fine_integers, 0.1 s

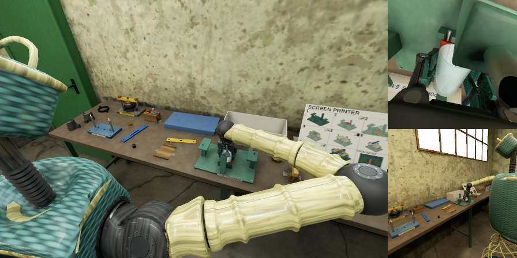R 618 -418 73, 33 -8 -94, 23 97 0, 57. Base. Camera -130 -387 762, 80 16 -57, 16 -99 -4
61755,-41824,7288,3198,27796,-567,5721,0,0,0

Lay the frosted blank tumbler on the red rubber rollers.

61777,-41767,7251,3192,27781,-575,7038,-1,0,1
